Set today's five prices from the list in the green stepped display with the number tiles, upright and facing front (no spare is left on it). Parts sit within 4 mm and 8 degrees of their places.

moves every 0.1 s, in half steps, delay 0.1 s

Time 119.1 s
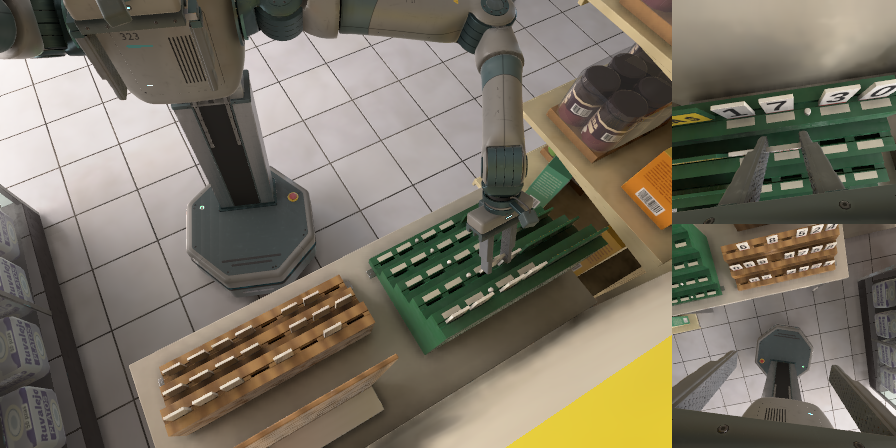C564 R434628371500600501401500486128e352575355 L591726335521590462412500452043e577656445

L499514501
L497508503
hold
hold
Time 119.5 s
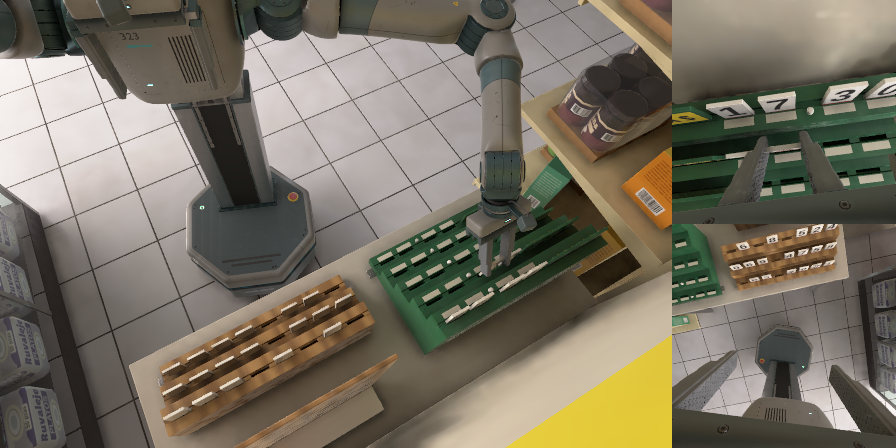C564 R434628372500600500401500486128e352575355 L591728335521590462412500452043e577656445

hold
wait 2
L497500503
L497506503
L497512503
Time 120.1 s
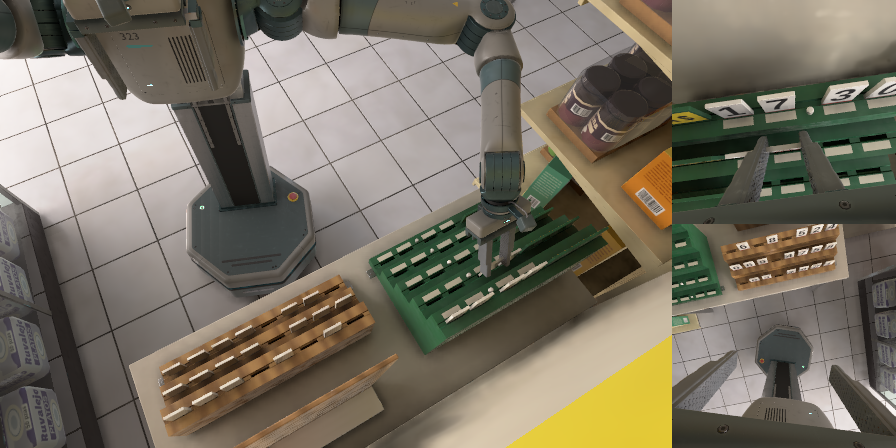C564 R434628372500600501401500486128e352575355 L591729335521590462412500452043e577656445

L497514503
L499516501
L499518501e500498494
L499516501
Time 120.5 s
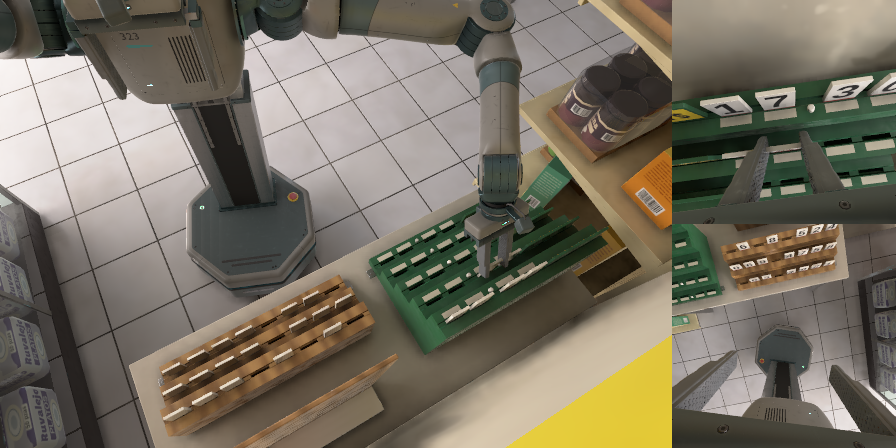C564 R434628372500600501401500486128e352575355 L591732335521590462412500452043e577657444

L497512503
L497508503
hold
hold
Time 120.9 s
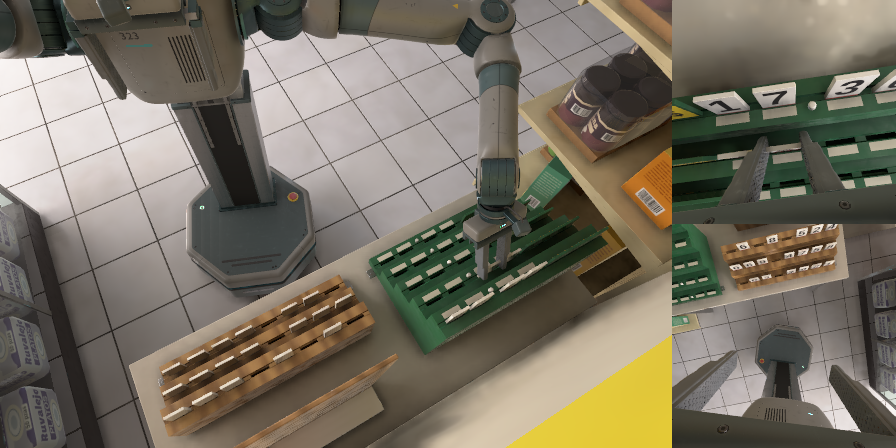C564 R434628372500600500401500486128e352575355 L591734335521590462412500452043e577657444

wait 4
L499500501
hold
hold
hold
L499500501500500500510
L499500501500500500508
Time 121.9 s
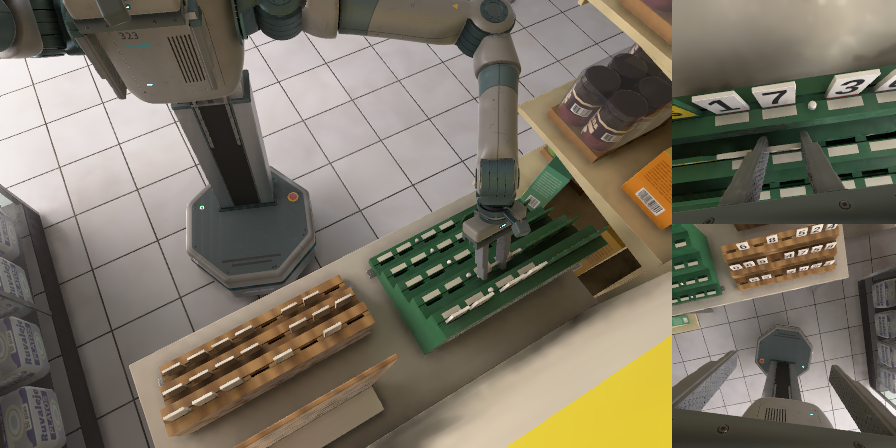C564 R434628372500600500401500486128e352575355 L591734335521590462412500452051e577657444

hold
hold
L496494504
L494484505
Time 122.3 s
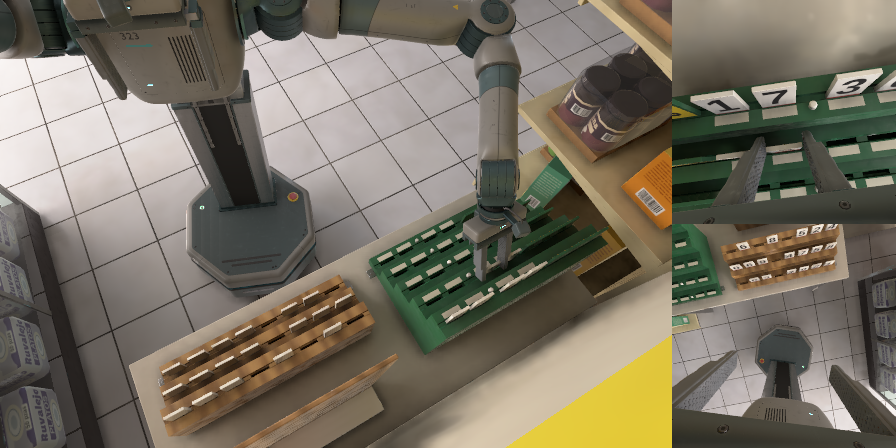C564 R434628372500600501401500486128e352575355 L591735335521590462412500452051e577657444

L494470508
L488448514
L478432517
L456434514
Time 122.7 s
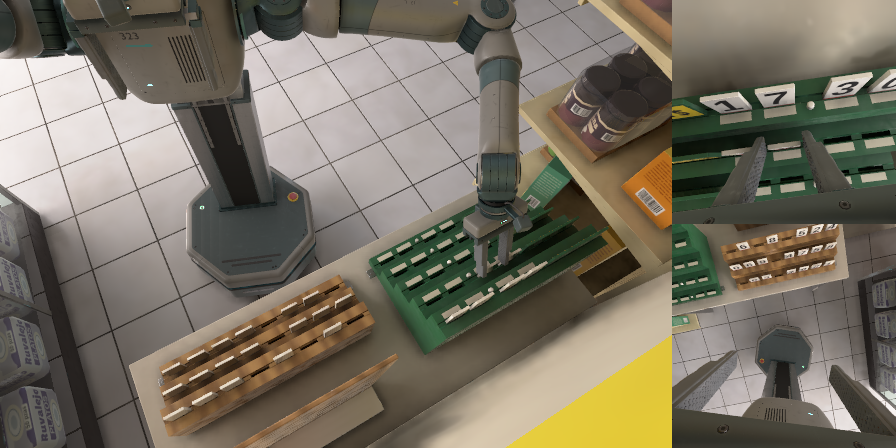C564 R434628372500600501401500486128e352575355 L590728336521590462412500452051e577655447

L430448504
L403472486
L384494471
L374508461
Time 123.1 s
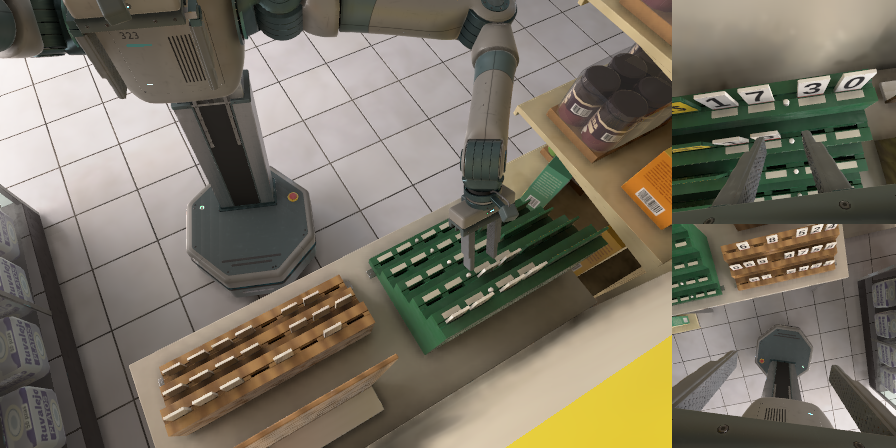C564 R434628372500600500401500486128e352575355 L576722335521590462412500452051e577655444

L372514458
L370514456
L370514456e483526407
L370514456
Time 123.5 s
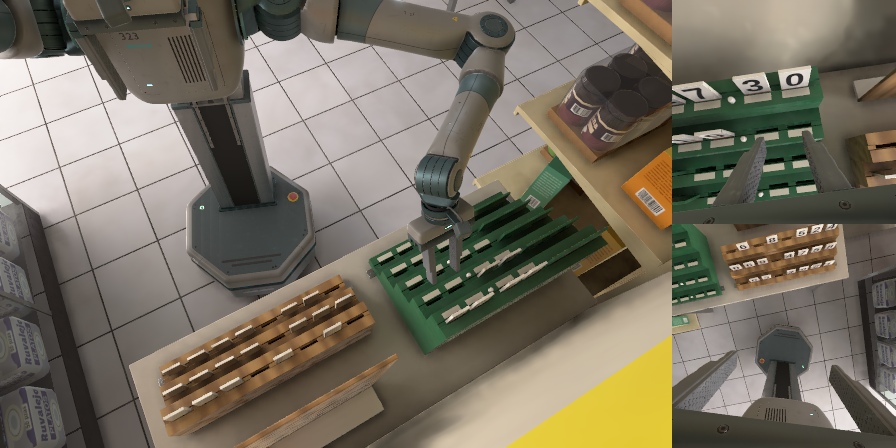C564 R434628372500600501401500486128e352575355 L555725327521590462412500452051e575660431

L370514456
L370516456
L370516456
L370516456
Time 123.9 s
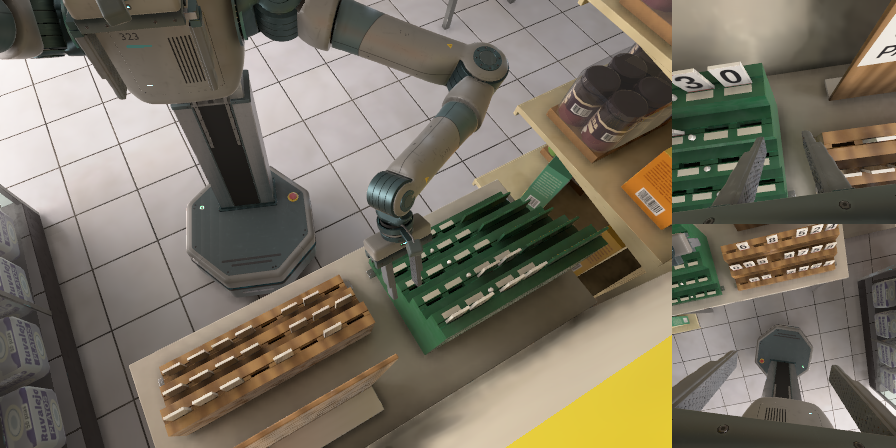C564 R434628372500600500401500486128e352575355 L533728320521590462412500452051e570665413

L372516458
L372516458e439530393
L373518456
L384522457
